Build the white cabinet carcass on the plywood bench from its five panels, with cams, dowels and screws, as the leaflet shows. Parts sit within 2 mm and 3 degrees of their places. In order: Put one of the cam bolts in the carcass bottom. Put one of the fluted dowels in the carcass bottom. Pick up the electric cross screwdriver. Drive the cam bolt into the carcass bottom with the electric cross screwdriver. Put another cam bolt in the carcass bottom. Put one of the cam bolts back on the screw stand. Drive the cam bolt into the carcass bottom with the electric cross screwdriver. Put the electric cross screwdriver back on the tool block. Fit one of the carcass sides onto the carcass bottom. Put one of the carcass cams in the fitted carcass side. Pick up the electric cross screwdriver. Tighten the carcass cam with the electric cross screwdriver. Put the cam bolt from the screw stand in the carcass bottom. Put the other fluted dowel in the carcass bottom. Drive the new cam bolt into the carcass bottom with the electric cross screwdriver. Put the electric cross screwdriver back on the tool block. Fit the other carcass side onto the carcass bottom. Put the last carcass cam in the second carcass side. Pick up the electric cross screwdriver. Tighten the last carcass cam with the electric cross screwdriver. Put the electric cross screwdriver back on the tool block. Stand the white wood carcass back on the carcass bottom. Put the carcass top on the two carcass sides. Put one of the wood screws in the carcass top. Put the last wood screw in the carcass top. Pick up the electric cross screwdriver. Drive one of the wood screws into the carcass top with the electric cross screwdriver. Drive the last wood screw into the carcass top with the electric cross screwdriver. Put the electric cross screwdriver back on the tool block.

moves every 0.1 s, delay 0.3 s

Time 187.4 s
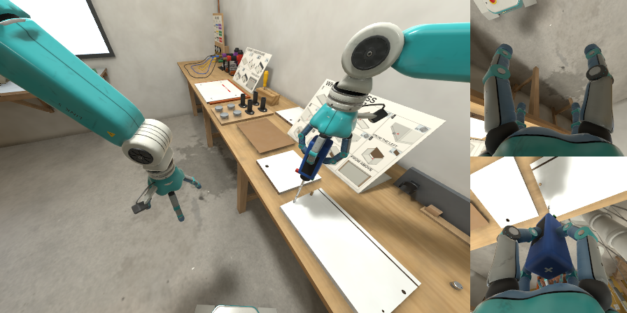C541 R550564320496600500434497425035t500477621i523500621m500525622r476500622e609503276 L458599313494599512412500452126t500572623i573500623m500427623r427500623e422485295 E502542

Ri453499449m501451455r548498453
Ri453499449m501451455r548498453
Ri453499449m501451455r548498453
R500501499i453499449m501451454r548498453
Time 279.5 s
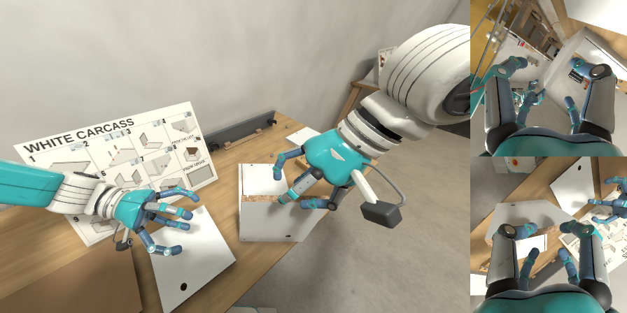C541 R527559290461592507435467568051t500468623i532500623m500532623r468500623e617491275 L477579285595528488475595521086t500550623i549500623m500450623r450500623e385509267 E502542

L500482499
L500470500
R500498499 L500460500
L500453500
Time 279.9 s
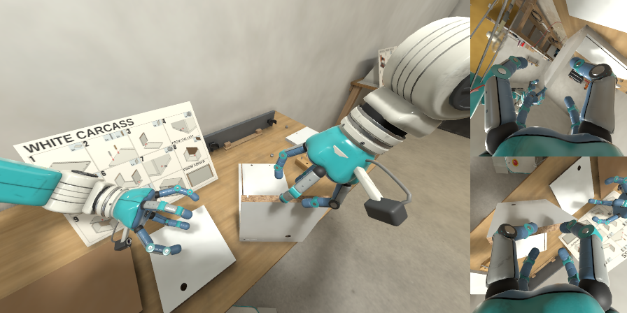C541 R527559290461592507435467568051t500468623i532500623m500532623r468500623e617491275 L477577285595528488475595521086t500550623i549500623m500450623r450500623e384508267 E502542

L500452500
L501453500
L501455500
L500466499
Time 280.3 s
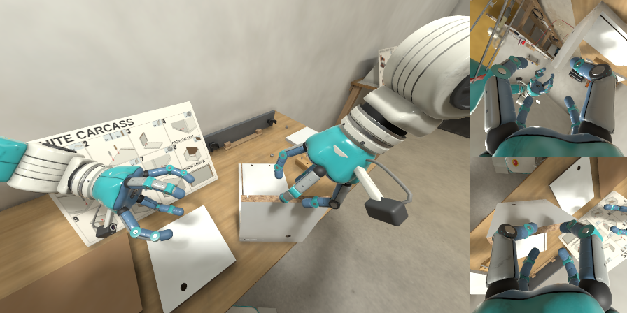C541 R527559290461592507435467568051t500468623i532500623m500532623r468500623e617491275 L477560285595528488475594521086t500550623i549500623m500450623r450500623e378497268 E502542

L500477499
L500488499
hold
hold
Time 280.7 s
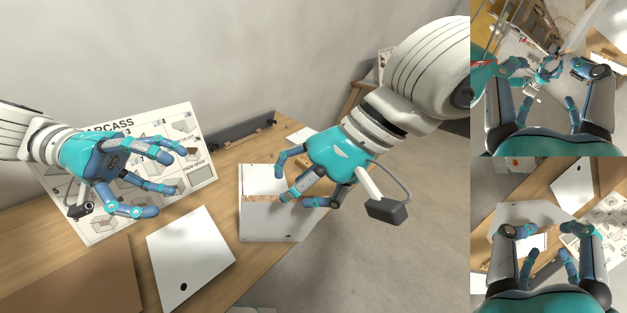C541 R527559290461592507435467568051t500468623i532500623m500532623r468500623e617491275 L477544285595528488475594521086t500550623i549500623m500450623r450500623e374484269 E502542

R500491499
R500482499
R500470500 L500499499500499500500
R500460500e503473505
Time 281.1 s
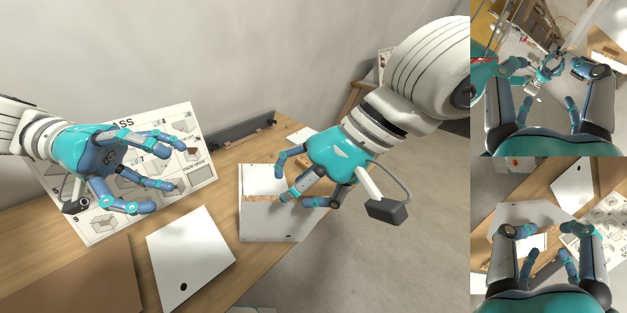C541 R527558290461592507435467568051t500468623i532500623m500532623r468500623e617491275 L477542285595528488475594521086t500550623i549500623m500450623r450500623e373482268 E502542

R499454499
R499451499
R500452499
R500456499
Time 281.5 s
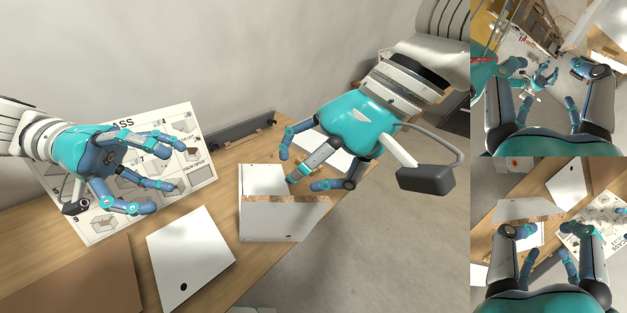C541 R527545290461592507435467568051t500468623i532500623m500532623r468500623e619483277 L477542285595528488475594521086t500550623i549500623m500450623r450500623e373482268 E502542

R500466499
R500477499
R500488500
hold
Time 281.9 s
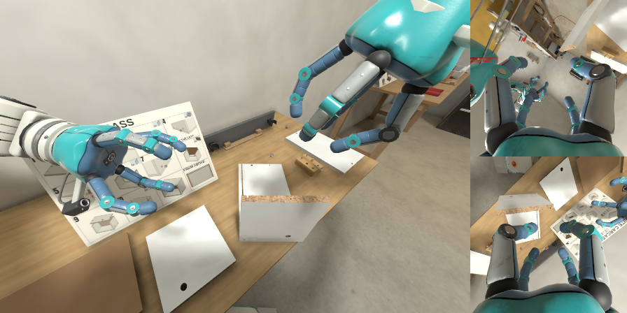C541 R527525290461592507435467568051t500468623i532500623m500532623r468500623e620471278 L477542285595528488475594521086t500550623i549500623m500450623r450500623e373482268 E502542

hold
hold
B500500501
B503500509
B509500525
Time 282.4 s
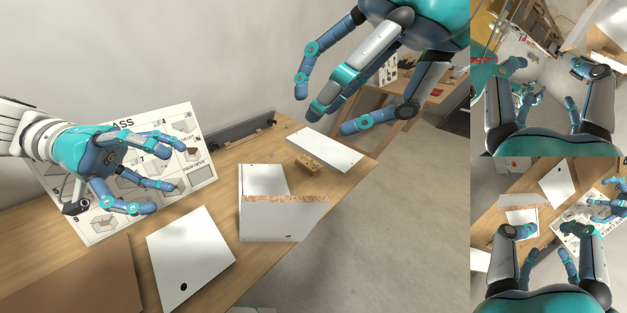C541 R528521291461592507435467568051t500468623i532500623m500532623r468500623e620467277 L477542285595528488475594521086t500550623i549500623m500450623r450500623e373482268 E502542

R499499500 B514501544
B518502557
R498500501 B521503563
L499499499 B523505560
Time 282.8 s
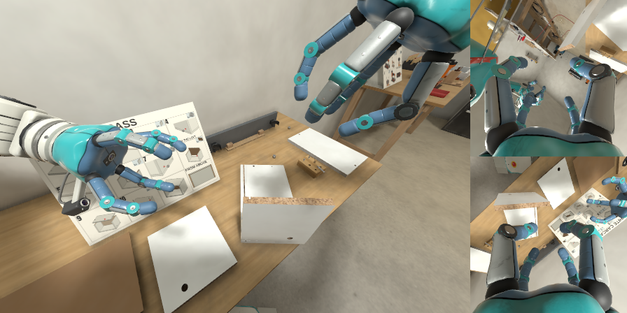C541 R527521291461592507435467568051t500468623i532500623m500532623r468500623e620467278 L477542285595528488475594521086t500550623i549500623m500450623r450500623e373483269 E502542

R500499500 B521507549
B517509533
B512511514
R501498497 L502498499 B505512497
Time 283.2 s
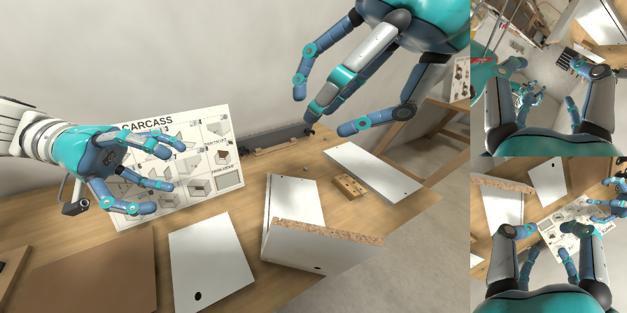C541 R527521290461592507435467568051t500468623i532500623m500532623r468500623e620467278 L477542285595528488475594521086t500550623i549500623m500450623r450500623e373482268 E502542

hold
R501498496
hold
hold
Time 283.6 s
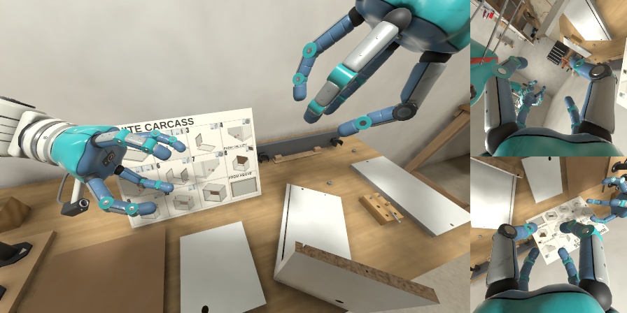C542 R527521290461592507435468568051t500468623i532500623m500532623r468500623e620467277 L477542285595528488475595521086t500550623i549500623m500450623r450500623e373482267 E502542

hold
hold
hold
hold
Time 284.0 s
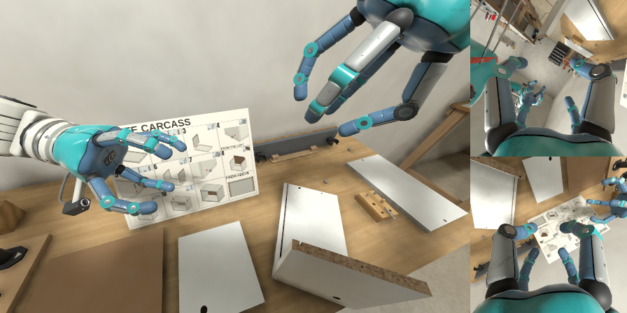C541 R527521291461592507435467568051t500468623i532500623m500532623r468500623e620467278 L477542285595528488475594521086t500550623i549500623m500450623r450500623e373483268 E502542

hold
B500500500
R500501500 L500501500
R500507501e500515500 L500507501e499511498
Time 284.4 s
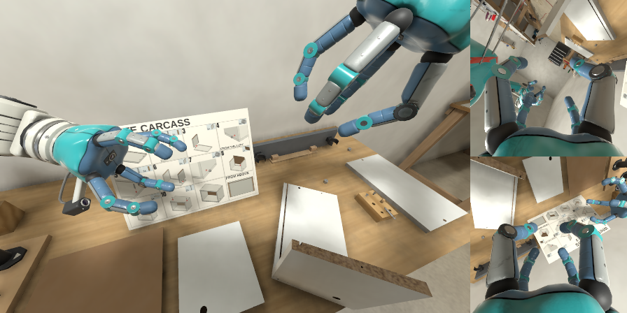C541 R527521290461592507435467568051t500468623i532500623m500532623r468500623e620467278 L477542285595528488475594521086t500550623i549500623m500450623r450500623e373483268 E502542

R500513497e501526499 L500513497e498519497
R500518496e500531500 L500518495e498524497
R500522499e500532500 L500522499e499526497
R500525501e500532500 L500525501e500527497
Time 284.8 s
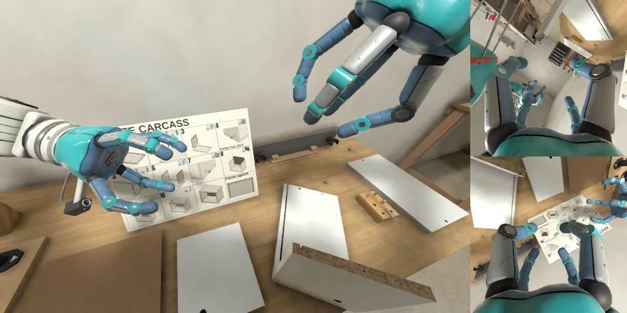C542 R527522291461592507435467568051t500468623i532500623m500532623r468500623e620469277 L477542285595528488475594521086t500550623i549500623m500450623r450500623e373483267 E502542

R500521501e500526500 L500521501e500523498
R500516499e500521500 L500516499e499519499
R500517498e500523500 L499517498e499520499
R500519498e500525500 L500518499e499522498
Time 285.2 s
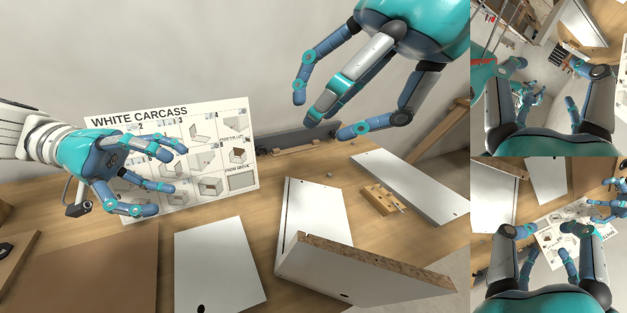C541 R527523290461592507435467568051t500468623i532500623m500532623r468500623e620474277 L477544285595528488475594521086t500550623i549500623m500450623r450500623e372486267 E502542

R500519500e499525500 L500519500e499522498
R500517500e499523500 L500518499e499521499
R500518499e500524500 L500519498e499522499
R500520498e500526500 L500520499e499523499
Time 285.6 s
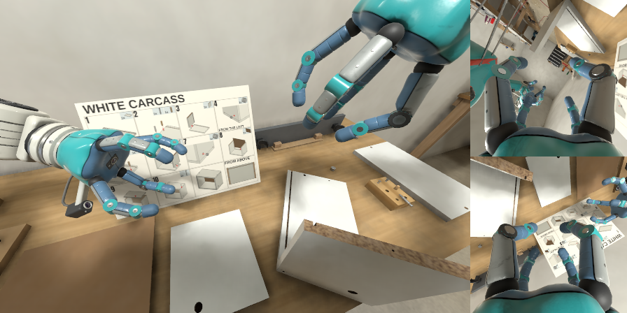C541 R527523291461592507435467568051t500468623i532500623m500532623r468500623e620475277 L477544285595528488475594521086t500550623i549500623m500450623r450500623e372486266 E502542

R500521499e499528500 L500520500e499524499
R500521500e499528500 L500521499e499524499
R500520499e499527500 L500520499e499523499
R500516498e499525500 L500516499e498521499
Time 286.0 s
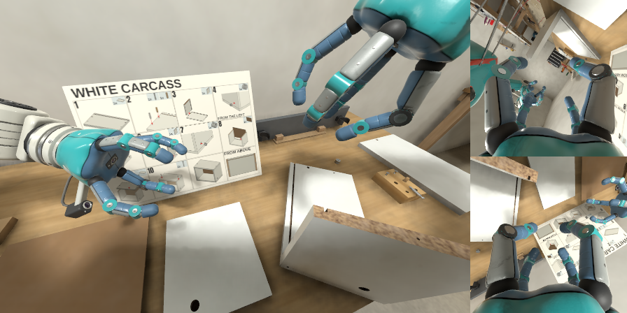C541 R527523290461592507435467568051t500468623i532500623m500532623r468500623e620477277 L477543285595528488475594521086t500550623i549500623m500450623r450500623e372487266 E502542

R500510498e500519500 L501510499e498515499
R500504499e500511500 Le499508499
Re499503500 L500499500
hold
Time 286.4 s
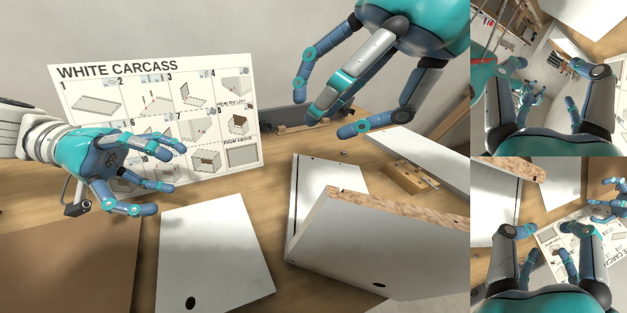C541 R527522290461592507435467568051t500468623i532500623m500532623r468500623e620479277 L477542285595528488475594521086t500550623i549500623m500450623r450500623e371487265 E502542

hold
hold
R507501505499501499500t500503500i497500500m500497500r503500500
R516503511498503497500t500511500i489500500m500489500r511500500
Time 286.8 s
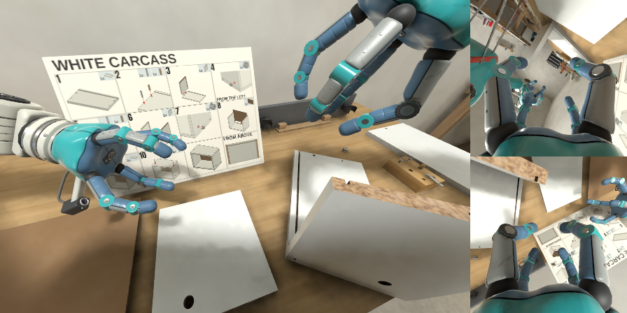C541 R527521290461592507435467568051t500468623i532500623m500532623r468500623e620479277 L477541285595528488475594521086t500550623i549500623m500450623r450500623e371486265 E502542

R527505520497506496500t500505500i496500500m500496500r504500500
R535507526497507494500t500512496i482500493m500483494r517500494
R539508530496508493500t500503500i496500500m500498500r502500500
R540509531496509493500t500503501i497500501m500498501r502500501
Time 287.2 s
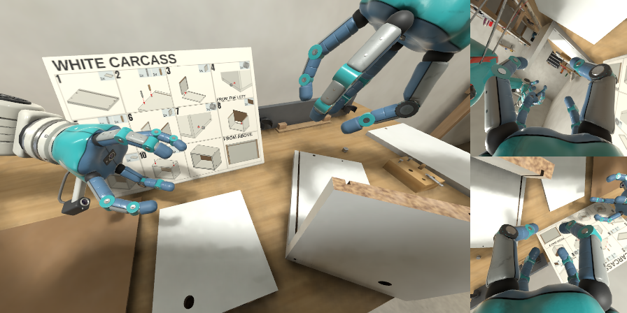C541 R531522293463593507435470570044t500472623i529500623m500529623r471500623e621479276 L477542285595528488475594521086t500550623i549500623m500450623r450500623e371486265 E502542

R541509531496509493500t500501500i499500500m500498500r502500500
R541509531497508493500t500518490i474500485m500474486r526500486
R541509531497508493500t500499501i501500501m500499501r500500501
R541509531497509492500t500505499i493500498m500494498r506500498
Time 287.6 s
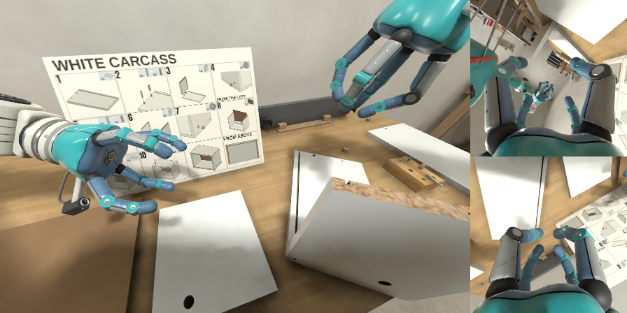C541 R547526306473596505442480579029t500479623i520500622m500521622r479500622e626477272 L477542285595528488475594521086t500550623i549500623m500450623r450500623e371486265 E502542

R540508531498509492500t500490505i514500506m500512506r487500506
R540508531498509492500
R540509531498509493500i509500503
R539510529499508493500r496500502
